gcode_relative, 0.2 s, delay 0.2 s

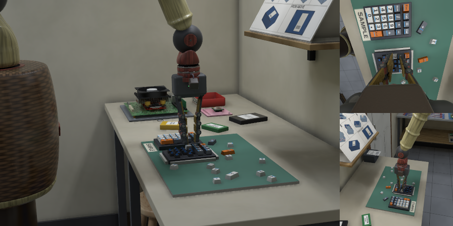R 569 -55 65, 0 0 -100, 100 -9 0, 21. Base. Camera 130 -1501 483, 25 94 -23, 96 -26 -3

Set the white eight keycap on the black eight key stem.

G91 G1 X29.3 Y-24.7 Z-0.5 A0.0 B0.1 C-21.8 S24.0
